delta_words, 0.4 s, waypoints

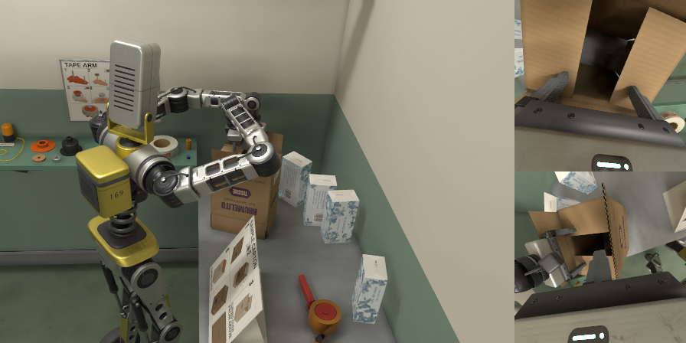R 17 963 1573, 25 92 31, -18 36 -92, 0. L 38 1064 1701, -2 99 -10, -98 0 20, 110. Base. Camera 1400, 4 56 83, 100 -7 0

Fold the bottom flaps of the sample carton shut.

R right 4 up 2 near 2 tipaway 11 ccw 2 tipleft 7 L left 1 down 2 tipaway 0 open 1 B500500500
